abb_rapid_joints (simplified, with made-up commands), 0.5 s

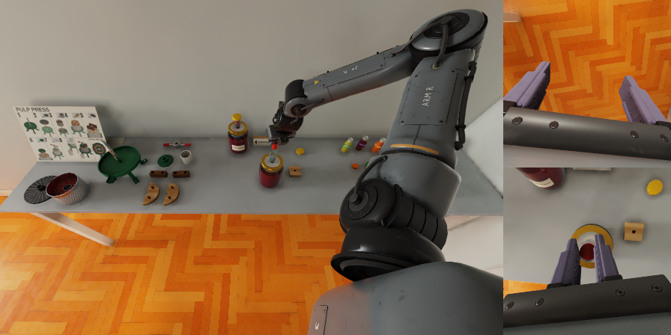R joints 25 116 -54 121 -47 -17 -20, 309 -625 292, 25 -36 -90, -82 -58 0, 22. L joints 25 4 5 79 43 -102 137, 564 343 150, 11 -9 -99, 8 -99 10, 94. Torso joints 548. Base. Head -68 54. Camera 188 -68 872, 22 -55 -81, -93 -38 0
T_ROB_R: MoveAbsJ [24.6,115.7,-53.9,121.0,-47.2,-17.3,-19.8], v10, fine, tool0;
T_ROB_R: g_MoveTo 22.2;
T_ROB_L: MoveAbsJ [25.0,4.4,4.8,79.5,42.8,-101.9,136.8], v10, fine, tool0;
T_ROB_L: g_MoveTo 94.0;
Set_torso [548.1];
Set_base [0.0,0.0,0.0];
Set_head [-67.9,53.8];

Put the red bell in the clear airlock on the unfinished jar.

T_ROB_R: MoveAbsJ [24.0,114.3,-55.0,121.3,-45.6,-19.4,-20.0], v30, fine, tool0;
T_ROB_R: g_MoveTo 18.8;
Set_base [-0.1,-0.1,0.0];
